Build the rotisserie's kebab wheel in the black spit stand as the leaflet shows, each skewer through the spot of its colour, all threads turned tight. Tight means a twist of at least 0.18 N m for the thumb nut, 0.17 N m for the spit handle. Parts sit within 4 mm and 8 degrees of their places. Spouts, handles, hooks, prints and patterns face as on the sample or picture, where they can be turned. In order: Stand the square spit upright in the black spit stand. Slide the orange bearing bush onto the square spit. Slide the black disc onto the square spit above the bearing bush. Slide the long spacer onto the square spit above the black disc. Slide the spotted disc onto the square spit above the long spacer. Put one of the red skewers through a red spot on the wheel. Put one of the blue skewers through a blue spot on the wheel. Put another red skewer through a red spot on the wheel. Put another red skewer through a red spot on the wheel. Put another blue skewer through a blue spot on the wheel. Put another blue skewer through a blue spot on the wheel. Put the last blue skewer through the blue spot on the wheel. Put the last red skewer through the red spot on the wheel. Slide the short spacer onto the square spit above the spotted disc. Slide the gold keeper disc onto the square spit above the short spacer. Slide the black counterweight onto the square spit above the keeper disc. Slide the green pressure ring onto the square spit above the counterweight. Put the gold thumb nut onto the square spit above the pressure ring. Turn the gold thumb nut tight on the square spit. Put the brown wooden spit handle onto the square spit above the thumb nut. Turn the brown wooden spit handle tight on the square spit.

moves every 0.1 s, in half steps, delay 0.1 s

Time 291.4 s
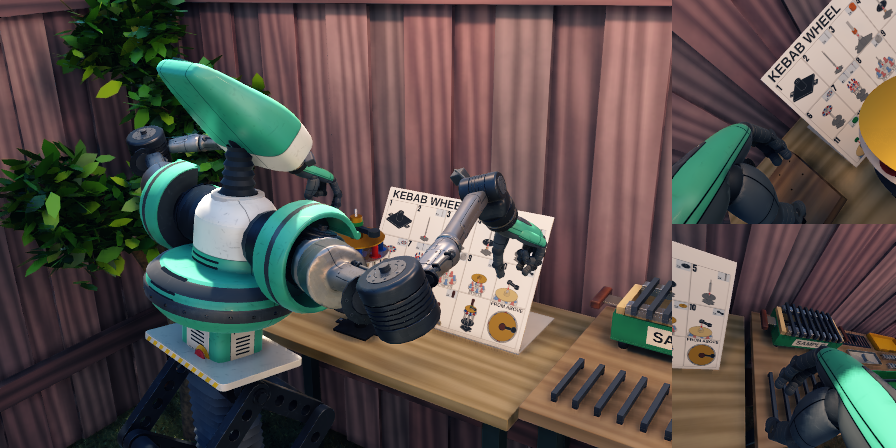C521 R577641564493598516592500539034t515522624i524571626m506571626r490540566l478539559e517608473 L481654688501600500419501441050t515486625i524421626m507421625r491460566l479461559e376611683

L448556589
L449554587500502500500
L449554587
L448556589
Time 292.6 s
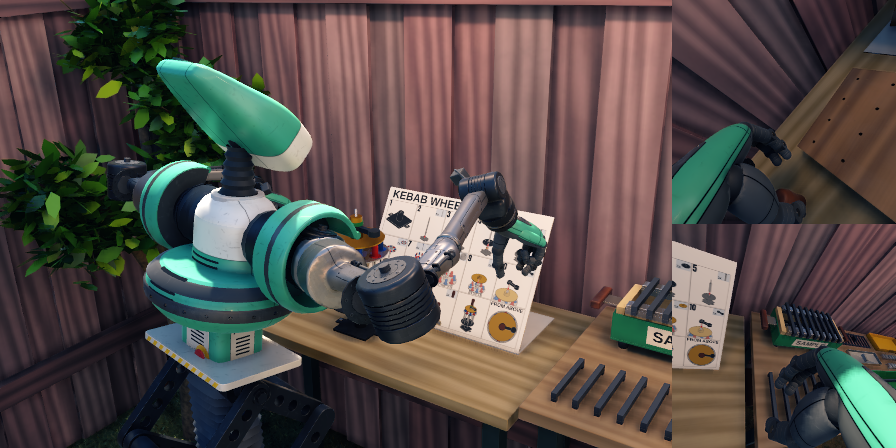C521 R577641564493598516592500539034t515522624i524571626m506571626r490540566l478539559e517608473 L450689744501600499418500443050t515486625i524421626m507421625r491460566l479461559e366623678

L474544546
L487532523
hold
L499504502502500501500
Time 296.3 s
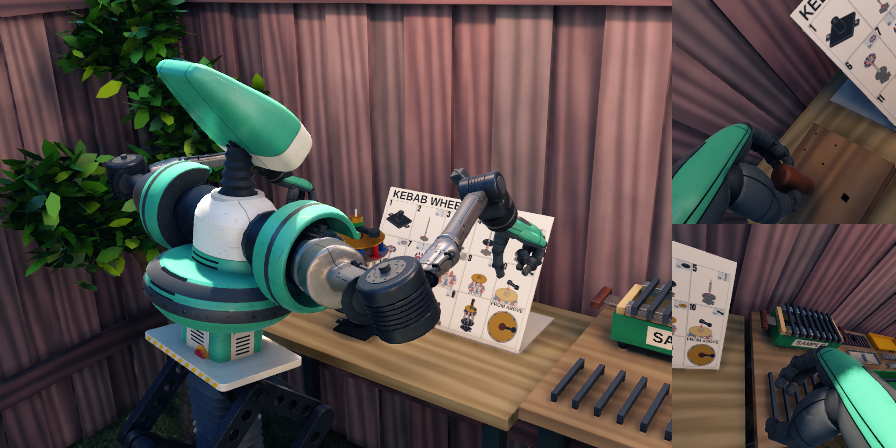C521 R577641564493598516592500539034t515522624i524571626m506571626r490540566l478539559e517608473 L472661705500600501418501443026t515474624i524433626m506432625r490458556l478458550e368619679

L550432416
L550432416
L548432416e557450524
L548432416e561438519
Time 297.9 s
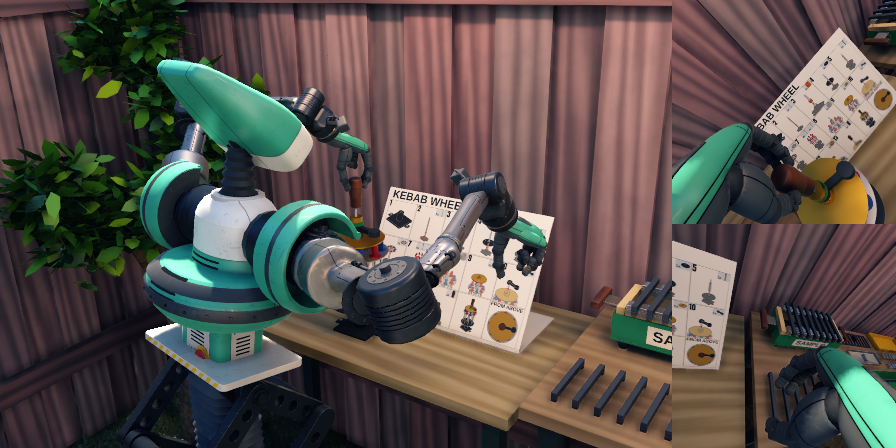C521 R577641564493598516592500539034t515522624i524571626m506571626r490540566l478539559e517609473 L505623648500600501418501443026t515474625i524433626m506432625r490457556l478458550e414584683

hold
hold
L499502497
L500506496
L499508497
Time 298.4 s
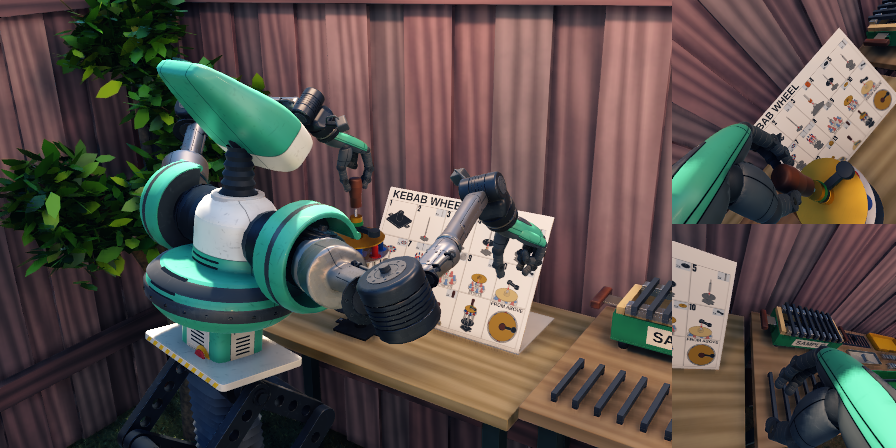C521 R577641564493598516592500539034t515522624i524571626m506571626r490540566l478539559e517609473 L505624648500600500418501443026t515474625i524433626m506432625r490457556l478458550e414584683

L500508500
L500508500
L500506500
L500504500
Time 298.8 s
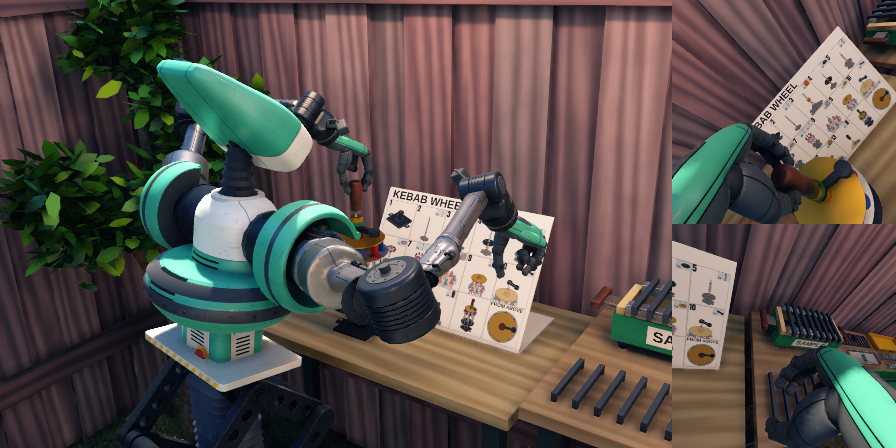C521 R577641564493598516592500539034t515522624i524571626m506571626r490540566l478539559e517609473 L505625647500600500418500443026t515474625i524433626m506432625r490457556l478458550e414585683

hold
hold
hold
L498508499
L498516499502500501500
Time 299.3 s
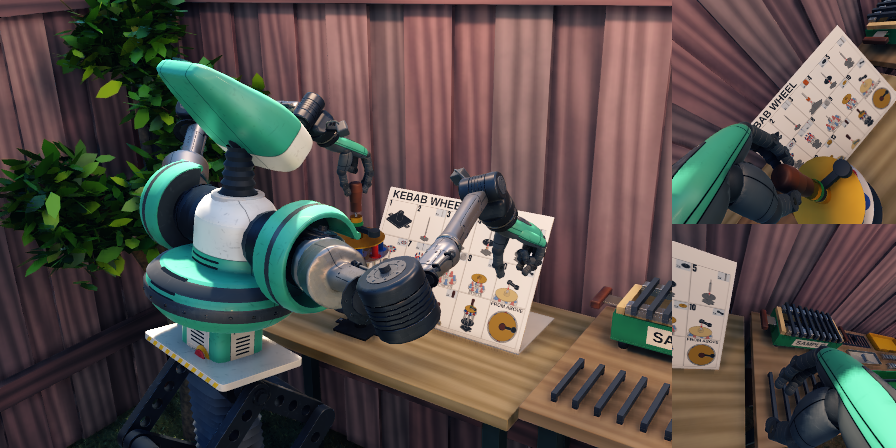C521 R577641564493598516592500539034t515522624i524571626m506571626r490540566l478539559e517609473 L505626648500600500418501443026t515474625i523433626m506432625r490457556l478458550e414585683

L498514499
hold
hold
L500500500500514500500t500484495i499510497m501507497
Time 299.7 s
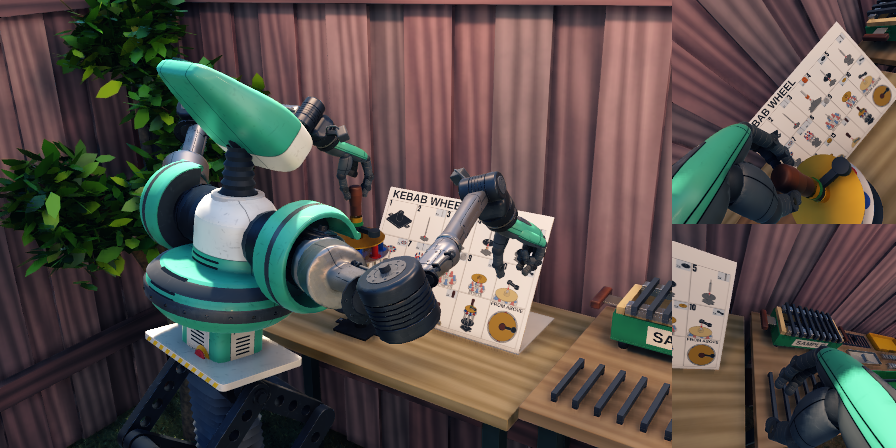C521 R577641564493598516592500539034t515522624i524571626m506571626r490540566l478539559e517609473 L504628648500600501418501443026t515474625i523433626m506432625r490457556l478458550e414586683

L501498503498534499500t501483495e477520510
L499498502498562499500
L499498502500586500500
L499498502500598500500e471552521
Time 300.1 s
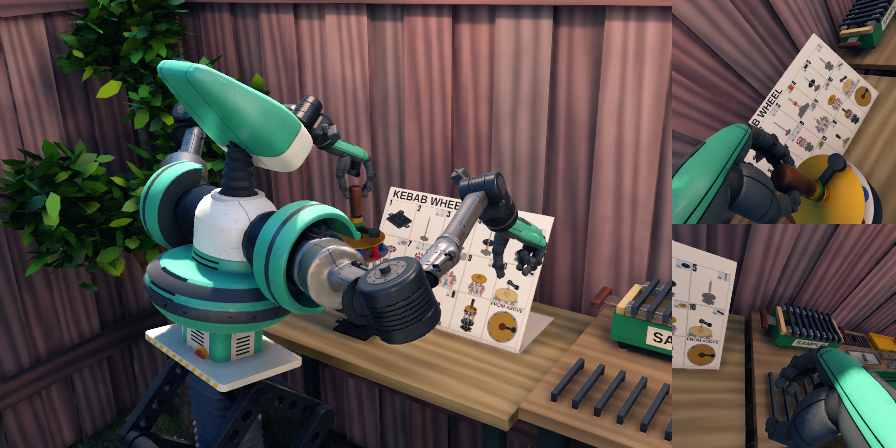C521 R577641564493598516592500539034t515522624i524571626m506571626r490540566l478539559e517609473 L504628647500600500404500472026t514474624i524434626m507432625r490457556l478458550e408593687

L500500500498600499500
L500500500499600497500
L500498500499602497500
L499498502500602500500e547526507
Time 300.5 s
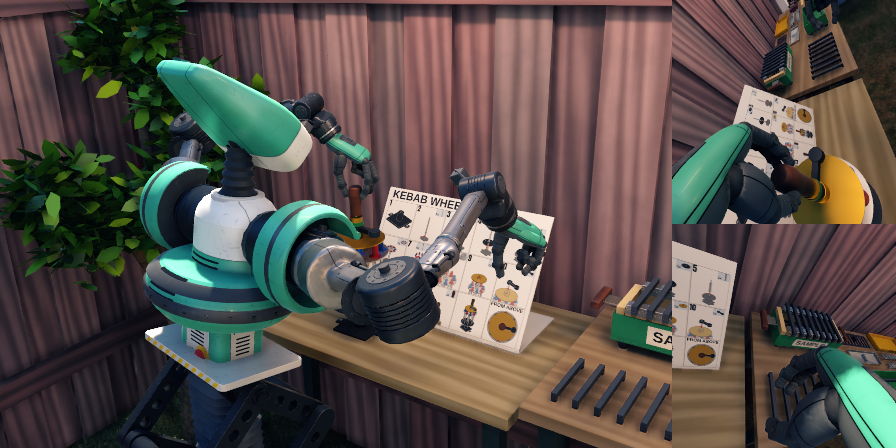C521 R577641564493598516592500539034t515522624i524571626m506571626r490540566l478539559e517609473 L504628648500600500409500541026t514474624i524434626m507432625r490457556l478458550e409602690

L500500500500602500500
L501500498501600498500
L501500498501598498500
L500500500500590500500e578508487
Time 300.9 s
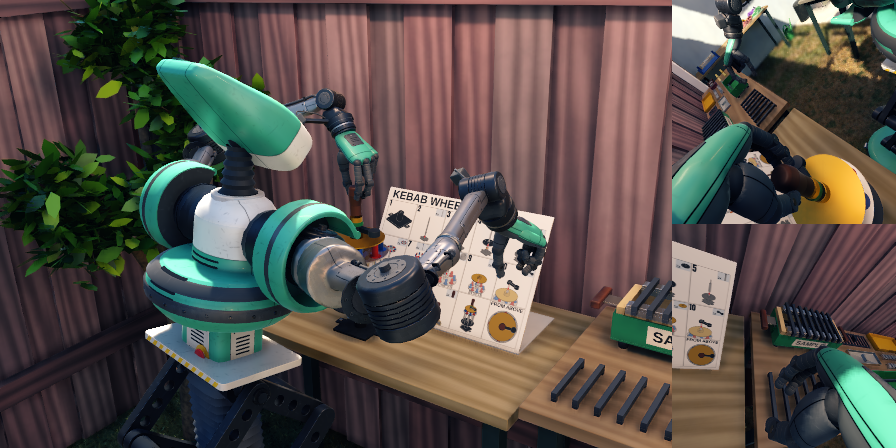C521 R577641564493598516592500539034t515522624i524571626m506571626r490540566l478539559e517608473 L504628648501600500459500591026t514474624i524434626m507432625r490457556l478458550e423607690

L500498500500574500500
L501498498500544500500
L499500497502518501500t503482495m499507498
hold
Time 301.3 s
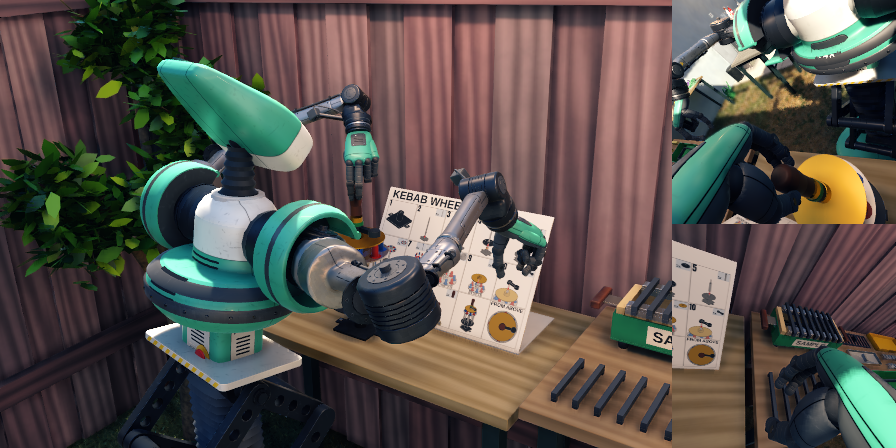C521 R577641564493598516592500539034t515522624i524571626m506571626r490540566l478539559e517608473 L505628648501600499501501600026t515474624i524434626m507432625r490457556l478458550e432608688

hold
hold
L500500500500492500500t501489498i499506499m500504499
L500500500500478500500t500498500i500501500m500501500
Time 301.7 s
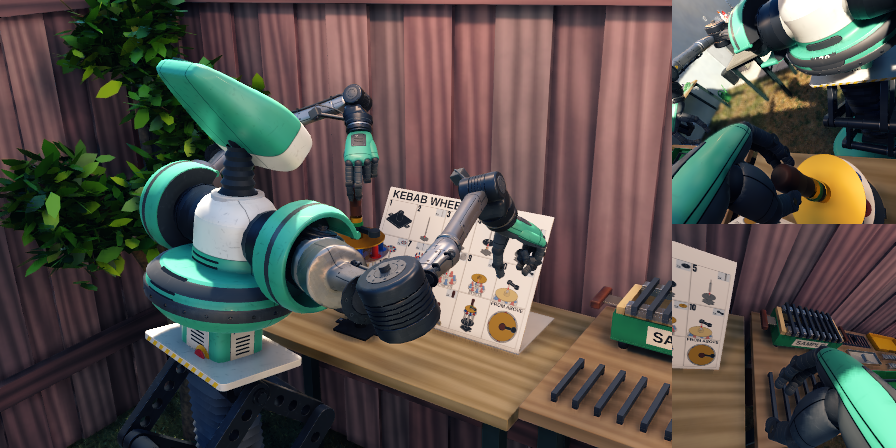C521 R577641564493598516592500539034t515522624i524571626m506571626r490540566l478539559e517608473 L504628648500600500501500600026t515474624i524434626m506432625r490457556l478458550e432607688

L500500500500444500500t500501500i500499500m500499500e448492512
L500500500500410500500t500501500i500498500m500498500
L497500501500390500500t500501500i500498500m500498500
L498498499500388500500t501502500i500497500m500497500e411474502
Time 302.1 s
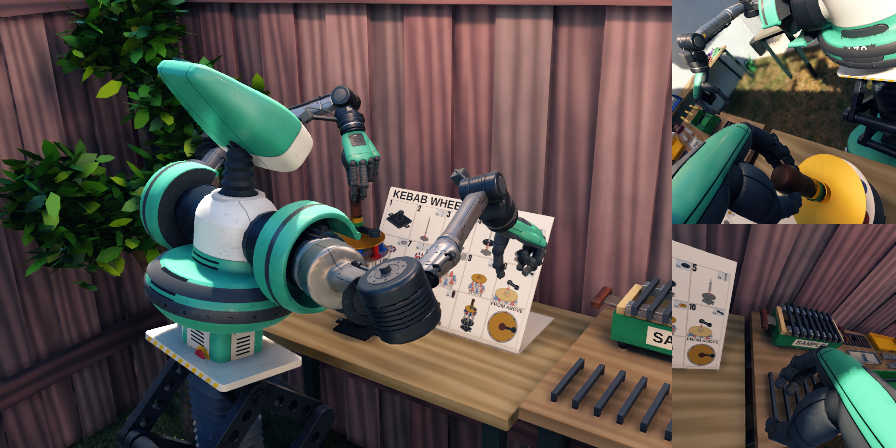C521 R577641564493598516592500539034t515522624i524571626m506571626r490540566l478539559e517609473 L505628648500600500456500590030t514476625i524432626m506431625r490457556l478458550e418606691

L498498499500388500500t501504500i500495500m500496500r500502502l500501502
L501498498501388498500r500501504l500501503
L501500498501386498500r500503504l501502506
L503498499501386498500r500501506l500501503e490446481
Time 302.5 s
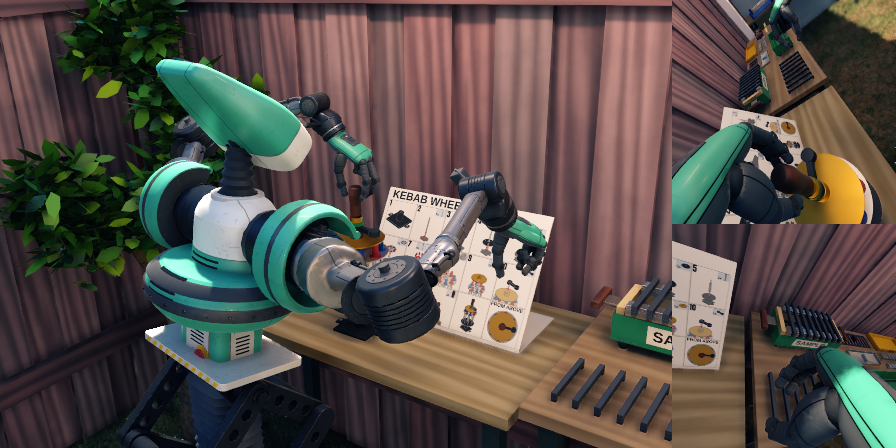C521 R577641564493598516592500539034t515522624i524571626m506571626r490540566l478539559e517608473 L504628648500600501405500531038t515480625i524427626m506427625r490458559l478459553e407598689

L502498501500386500500r500500504
L500498500500386500500r500500504l501501503
L500498500500386500500l501501504e560428461
L502500501502386501500r500500502l501501503
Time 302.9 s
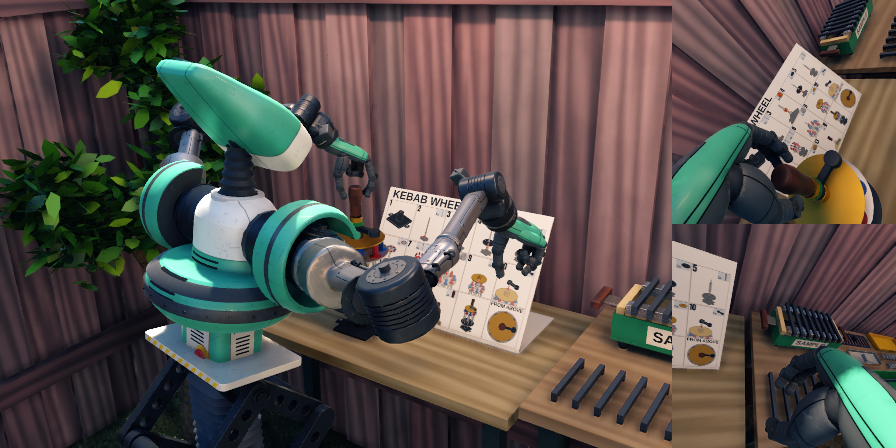C521 R577641564493598516592500539034t515522624i524571626m506571626r490540566l478539559e517609473 L504628648500600500412500452039t515480625i524426626m506426625r490460564l479461557e413585683

L502500501502386501500l500500502e586432443
L500498500501386503500r500500501
L499498497501386503500e584444427
L499500497501386503500e576448420
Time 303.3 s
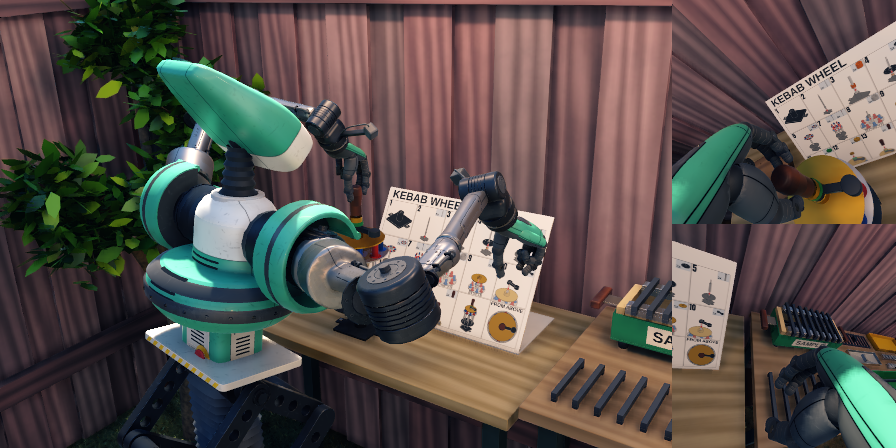C521 R577641564493598516592500539034t515522624i524571626m506571626r490540566l478539559e517609473 L505628648501600500474500403039t515480625i524426626m506426625r490460566l479461560e430573671

L500498500501386503500e566452414
L500498500499386502500e560472427
L500498500500386500500
L499500502500390500500
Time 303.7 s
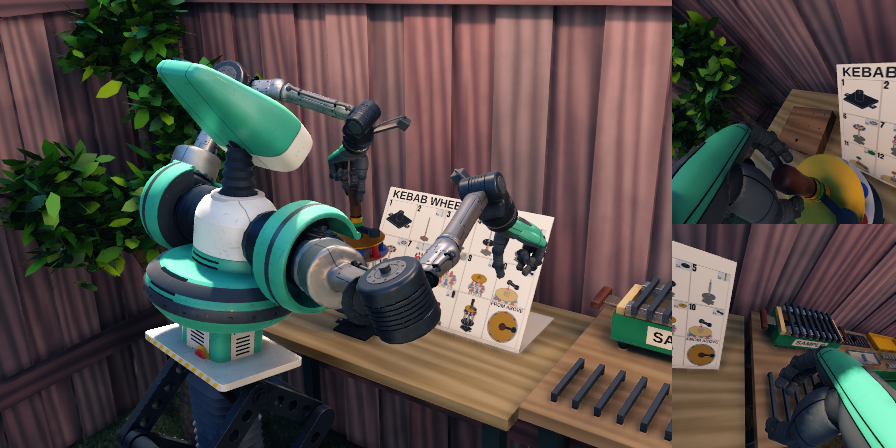C521 R577641564493598516592500539034t515522624i524571626m506571626r490540566l478539559e517609473 L504628648500600500553500415039t515480625i524426626m506426625r490460566l479461560e443567657

L499502502499402502500e538510478
L497502501499420502500e522486453
L498498499500452500500e510478452
hold
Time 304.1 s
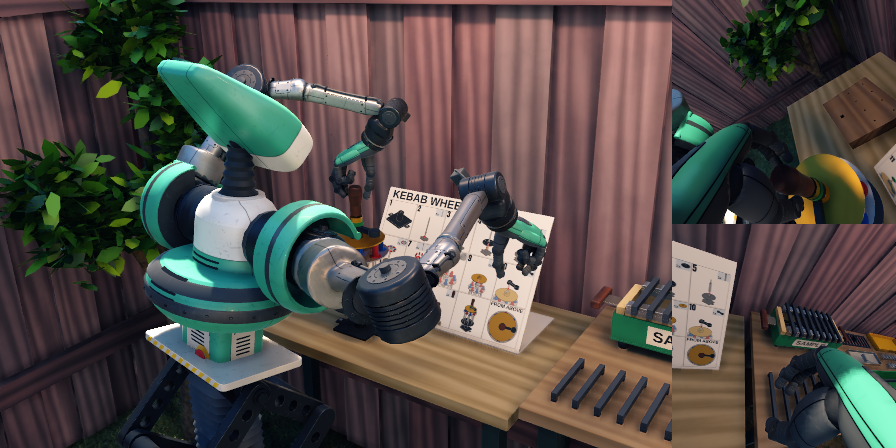C521 R577641564493598516592500539034t515522624i524571626m506571626r490540566l478539559e517609473 L504628649499600501594501465039t515480625i524426626m506426625r490460566l479461560e448566649

L499498497500498500500
hold
L499502502t500496500i500505500m500503500
L499500502500504500500t500494500i500507500m500505500
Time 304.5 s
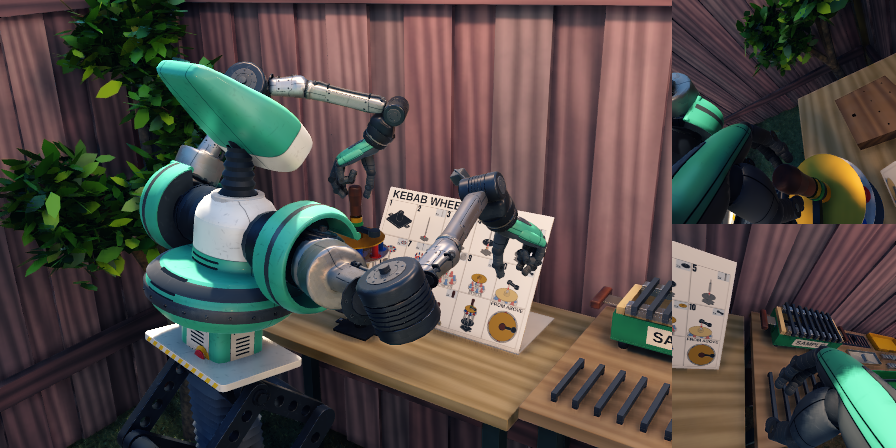C521 R577641564493598516592500539034t515522624i524571626m506571626r490540566l478539559e517609473 L504628649500600501595501468039t515480625i524427626m506426625r490460566l479461560e448565649

L498498499500508500500i500507499
L499498497500518500500t500495499i500507499m500505500
L500500500500534500500t500500499i500504500m500505500
L500500500500564500500i499501500m500505500
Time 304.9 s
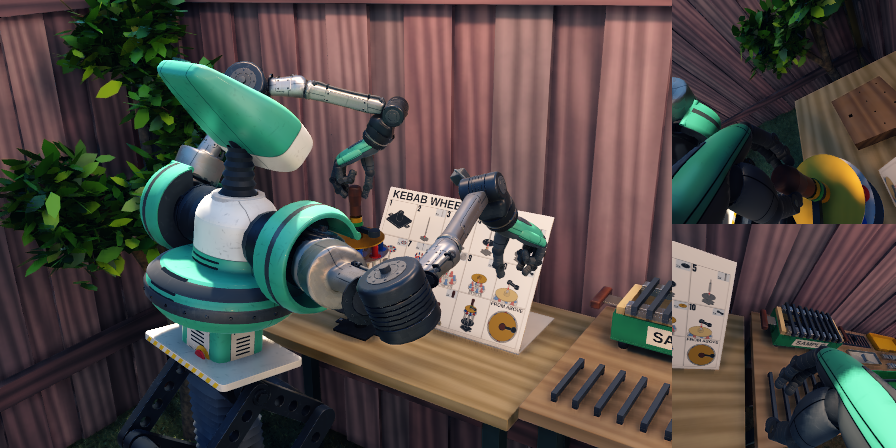C521 R577641564493598516592500539034t515522624i524571626m506571626r490540566l478539559e517609473 L504628649499600501591501460028t516476625i525434626m506432625r490460566l479461560e447565649

L500500500500592500500t500492498i499502499m500501499l500500499e460482510
L500498500500606500500t500484497i499505498m500503498r500500497l500500497
L498500499500610500500t500479495i499508497m500505497l501500497e442500550
L500498500500610500500t500482496m500507498r500500497
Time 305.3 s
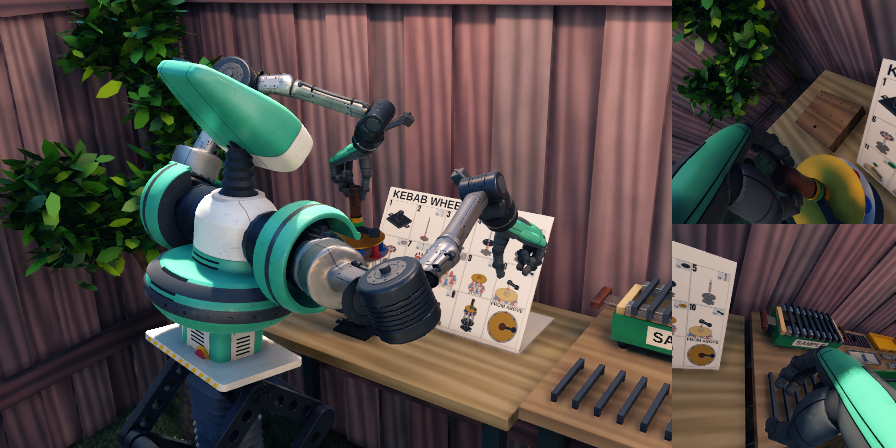C521 R577641564493598516592500539034t515522624i524571626m506571626r490540566l478539559e517609473 L504628649499600501548501412027t516475624i524434625m506433625r490460564l478461558e438563655

L499498502500610500500i498509498r500500497l501499497
L500498500500610500500m500508497
L499498497498610499500r500500497e423550584
L498500499498610499500r500500497l500500498
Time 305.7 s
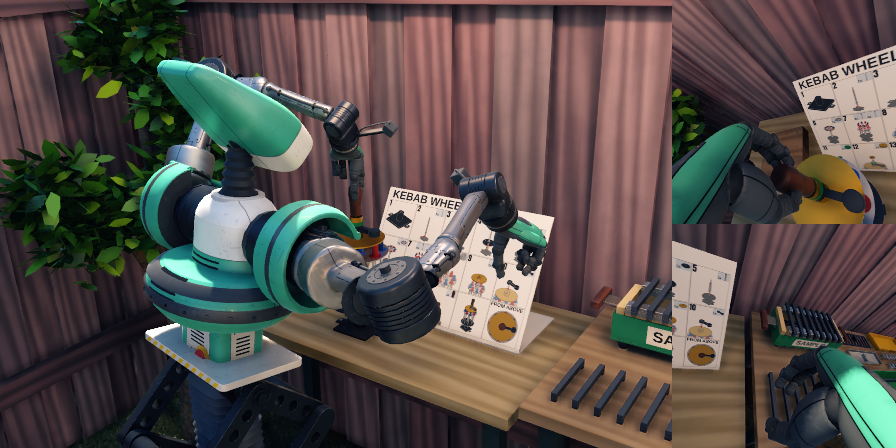C521 R577641564493598516592500539034t515522624i524571626m506571626r490540566l478539559e517609473 L505628648499600501470501404026t516474624i524434626m506433625r490460561l479460555e423569669

L499500502498610499500
L499498502500610500500r500499497l500500498
L497500501500610500500e434576549
L499500502498610499500
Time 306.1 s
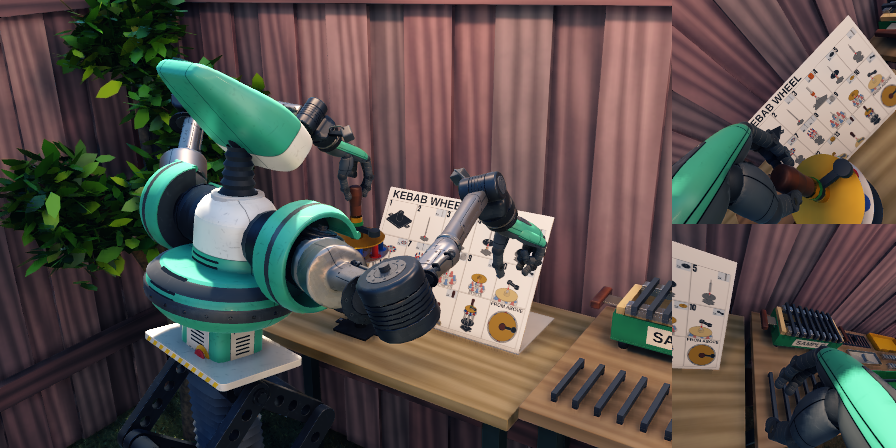C521 R577641564493598516592500539034t515522624i524571626m506571626r490540566l478539559e517609473 L504628648500600501411500454026t516474624i523434626m506433625r491459558l479460552e408584683

L500500500498610499500i499509497r499499499l500499499
L499498502498610499500e494558526
L499500502497610501500
L500500500497612501500r500498499l500499499
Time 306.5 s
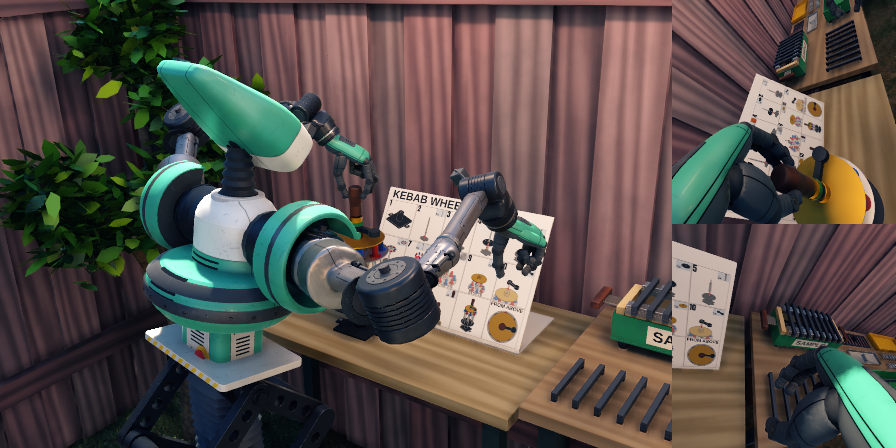C521 R577641564493598516592500539034t515522624i524571626m506571626r490540566l478539559e517608473 L504628648500600502405500531026t516474624i524434625m507433625r490458557l478459551e406596688

L501500498497612501500e564536512
L501500498497612501500
L500500500497610503500e588514495
L501498498497598503500
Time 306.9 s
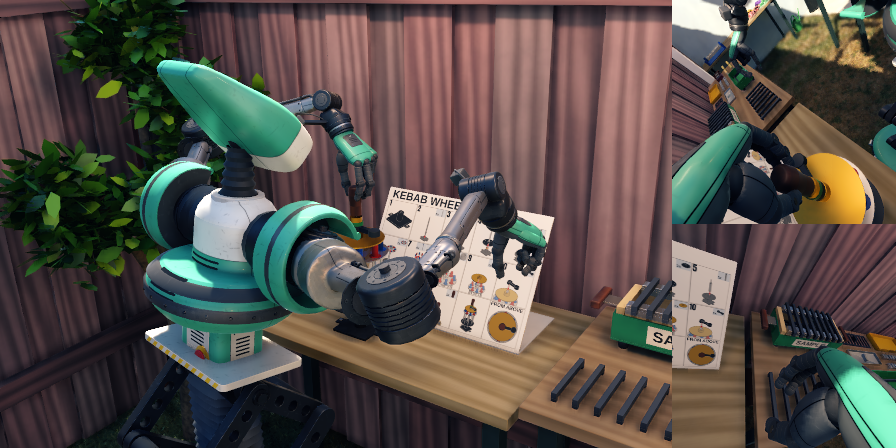C521 R577641564493598516592500539034t515522624i524571626m506571626r490540566l478539559e517609473 L504628648501600501455499589026t516474624i524434625m507433625r490457556l478458551e421602690

L501498498497582501500
L499500497497550501500
hold
Lt499486496i499507498m499506498
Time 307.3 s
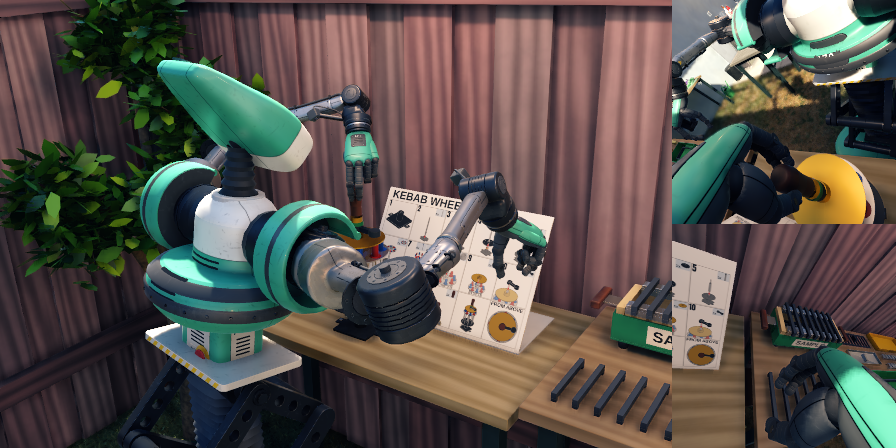C521 R577641564493598516592500539034t515522624i524571626m506571626r490540566l478539559e517609473 L504628648500600500501500600026t516474624i524434625m507433625r490457556l478458551e431604688

Lt499489497m499505498
hold
Li499506499
L500498500500496500500t500494499i500503499m500503499
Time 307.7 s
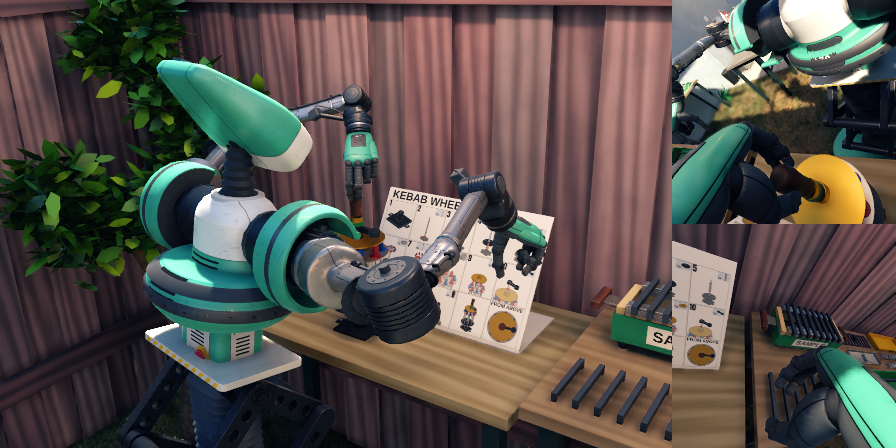C521 R577641564493598516592500539034t515522624i524571626m506571626r490540566l478539559e517609473 L504628648500600500501500600026t515475624i524434625m506433625r490457556l478458551e431604688

L500498500500490500500t500499500i500499500m500500501
L500498500502464501500t500501500m500499500
L500498500502426501500t500501500i500498500m500498500e431490512
L500498500501398498500t500502500i500498500
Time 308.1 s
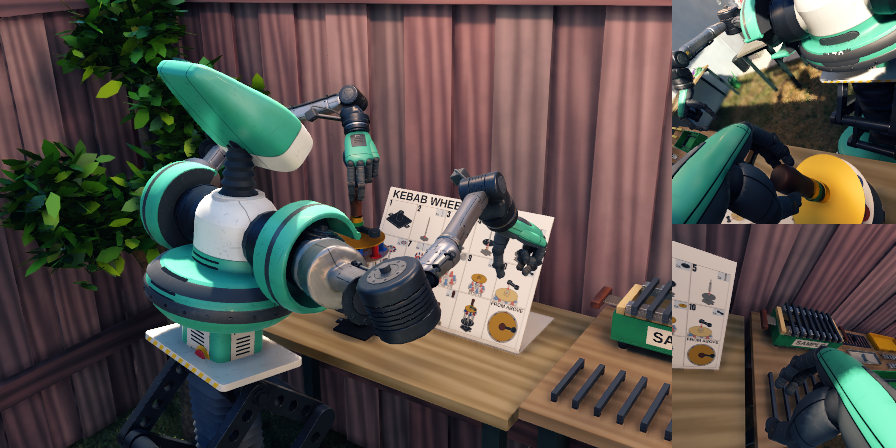C521 R577641564493598516592500539034t515522624i524571626m506571626r490540566l478539559e517609473 L505628648499600501475499597030t514476624i524432625m506431625r490457556l478458551e424603689

L498498499501388498500t501503500i500497500m500497500e404476504
L498500499500386500500t501504500i500496500m500497500
L501498498499386497500t500502500i500496500m500497500r500501502l500501501
L503498499499386497500t500501500r500502506l501502505e452456481
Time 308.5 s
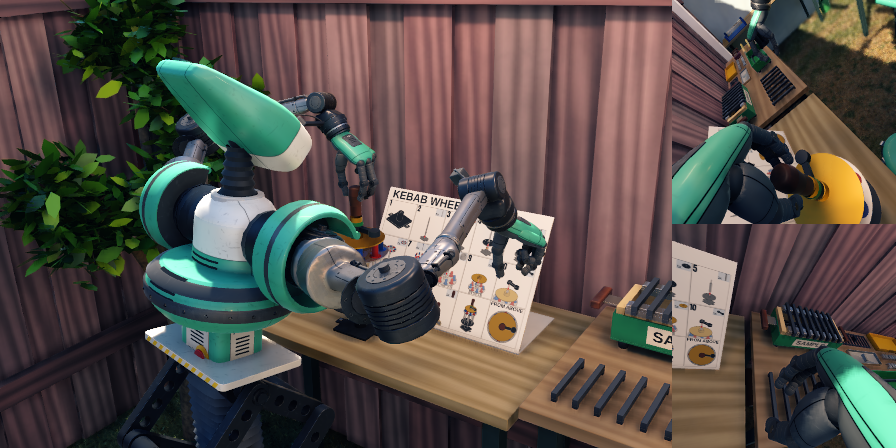C521 R577641564493598516592500539034t515522624i524571626m506571626r490540566l478539559e517609473 L504629648499600500413499549037t515480624i524428625m506428625r490457556l478458551e408598689

L501498498501388498500r500502504l500502504
L500498500500388500500m501499500r500503504l501501506
L500498500500386500500r500502504e526428465
L502498501500386500500l501501504
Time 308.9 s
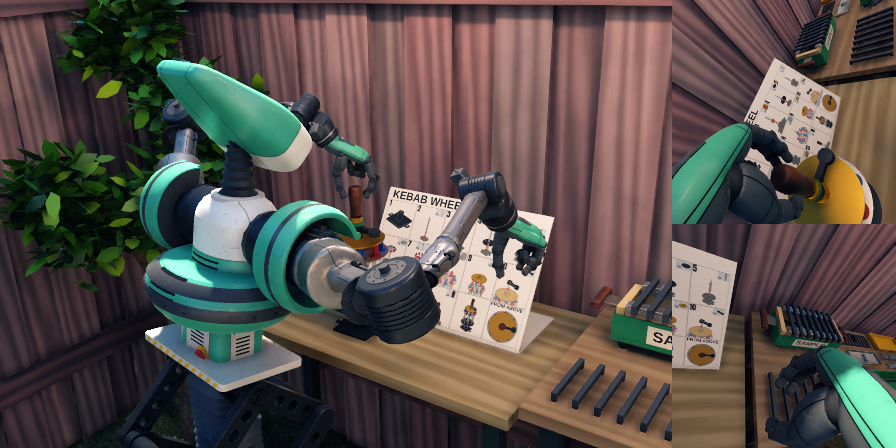C521 R577641564493598516592500539034t515522624i524571626m506571626r490540566l478539559e517609473 L504629648500600499404500471038t515480624i524427625m506426625r490460562l479460557e406586683

L502498501502386501500l500500502e567418444
L500500500502386501500r500500502l500500501
L500500500502386501500e585434430
L500500500501386503500r500499501
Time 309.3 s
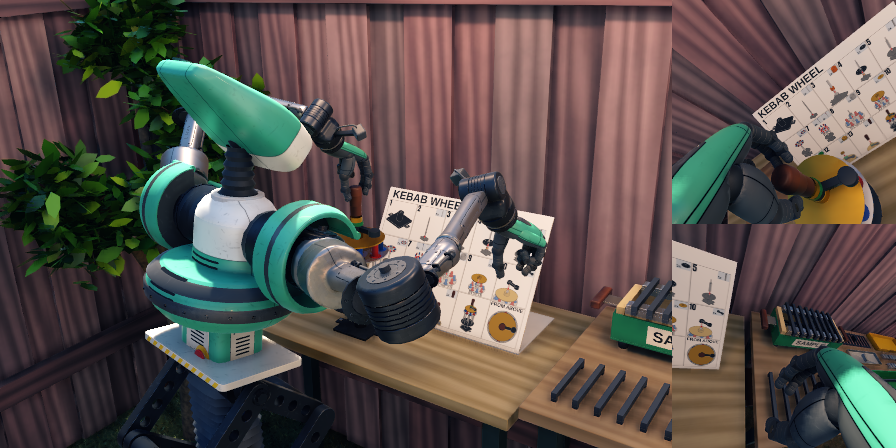C521 R577641564493598516592500539034t515522624i524571626m506571626r490540566l478539559e517609473 L505628648501600500455500411039t515480624i524427625m507426625r490461565l479461559e421571672

L500500500501384503500r500499501e589462430
L500500500501386503500
L498498499499386502500
L498500499499386502500e569502456
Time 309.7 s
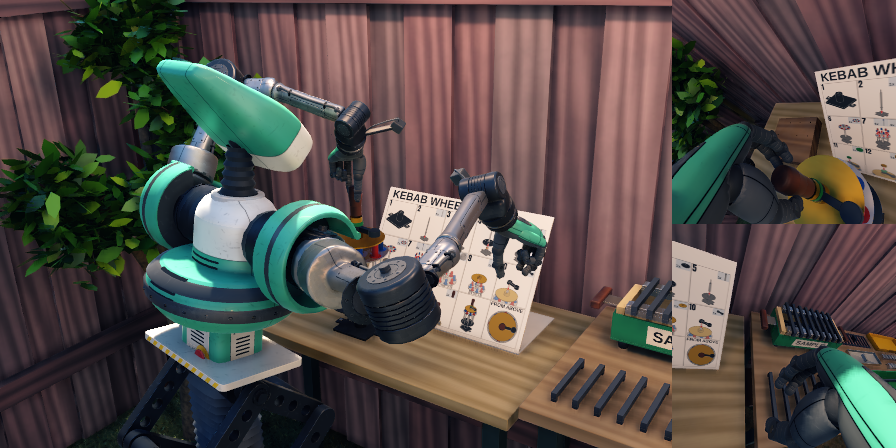C521 R577641564493598516592500539034t515522624i524571626m506571626r490540566l478539559e517609473 L504628649501600501535500406039t515480624i524427625m507426625r490460566l479461559e438566660

L498500499499388502500
L500500500499396502500
L500500500499408502500e533502470
L500500500500434500500e515484455
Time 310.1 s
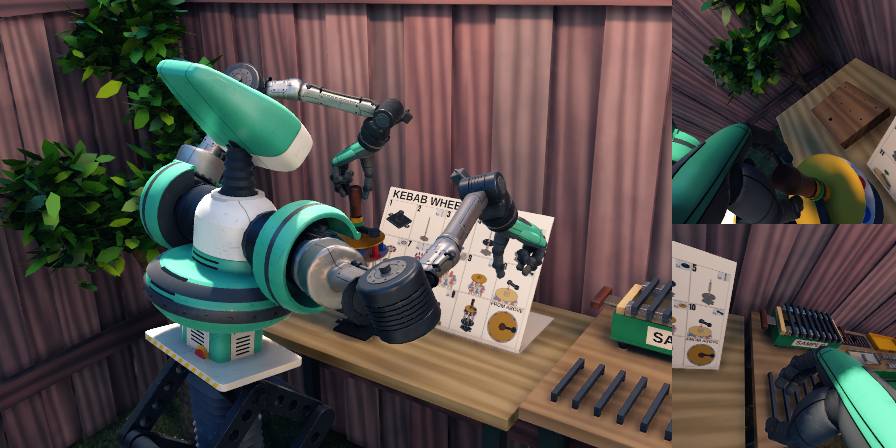C521 R577641564493598516592500539034t515522624i524571626m506571626r490540566l478539559e517608473 L504628649499600500589501455039t515480624i524427625m507426625r490460566l479461559e448567653

L498498499501468498500
hold
hold
hold
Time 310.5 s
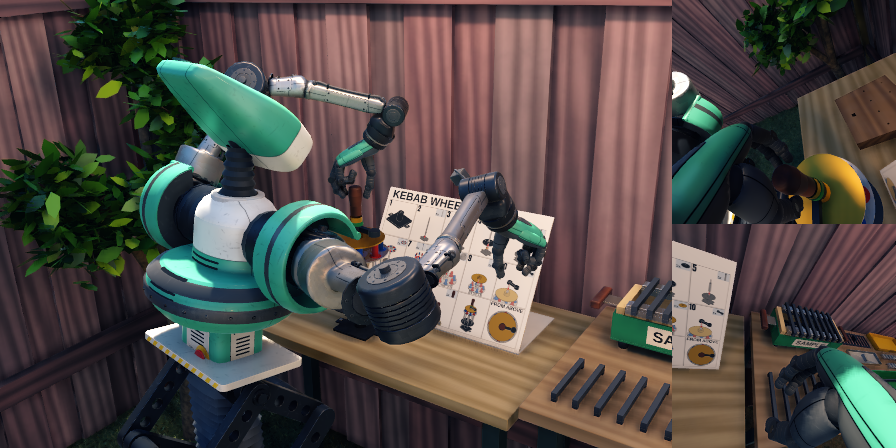C521 R577641564493598516592500539034t515522624i524571626m506571626r490540566l478539559e517609473 L504628649500600501595500468039t515480624i524427625m507426625r490460566l479461559e448565649

L502500501499504502500t500495500i499505500m500505500
L501498498499508502500
L501498498500518500500t500495500i500505500m500505500
L498500499501534498500t500496500i500505500m500505500
